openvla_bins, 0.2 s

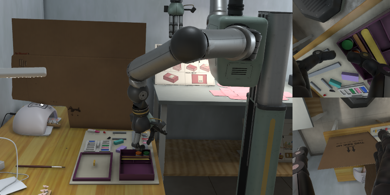R 139 -312 1649, -3 96 27, -2 26 -96, 126, tips 0 -75 145, 23 74 147, 0 74 147, -23 74 147. L -1 186 1285, 12 88 46, -60 43 -68, 18, tips 0 19 129, 23 -100 131, 0 -17 131, -23 -101 131. Base. Camera 565, 3 -96 -27

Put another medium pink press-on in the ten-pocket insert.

128 128 128 128 128 128 255 128 128 128 128 128 128 128 128 128 128 128 128 128 123 154 117 82 121 35 128 129 128 128 128 128 128 127 128 128 128 128 128 128 128
